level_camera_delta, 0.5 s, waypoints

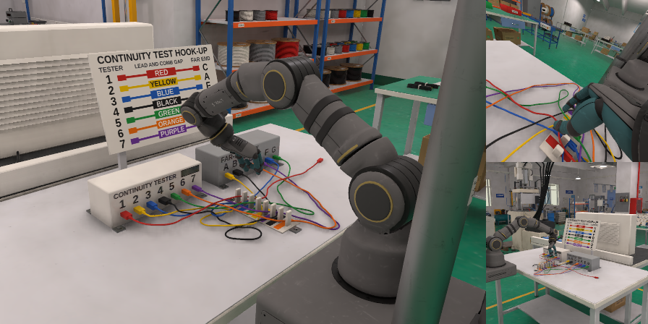R 38 427 1020, 23 90 37, 85 0 -52, 12, tips 13 22 105, 13 57 105, 6 37 62. Base. Camera 525, 1 37 93, 100 -3 0

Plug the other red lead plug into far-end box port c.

R500500500500500500499t500500500i500500500m500500500 B504455499
